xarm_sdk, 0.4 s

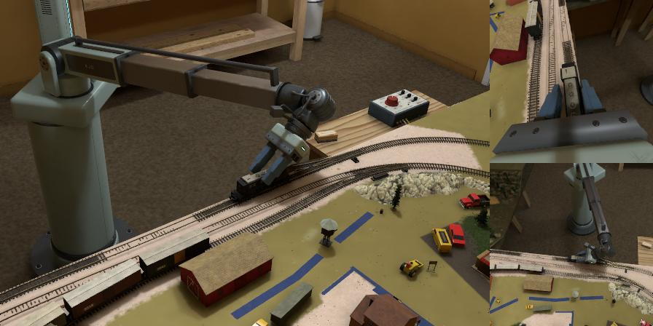R 836 -638 1053, -54 -54 -65, -71 71 -1, 39. Camera 929 -1699 1821, -10 81 -57, 99 16 4
arm.set_servo_cartesian([835.7, -637.9, 1052.7, -179.3, -49.7, -135.5])
arm.set_gripper_position(351)

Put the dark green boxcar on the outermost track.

arm.set_servo_cartesian([831.6, -646.3, 1084.8, -179.3, -49.8, -135.5])
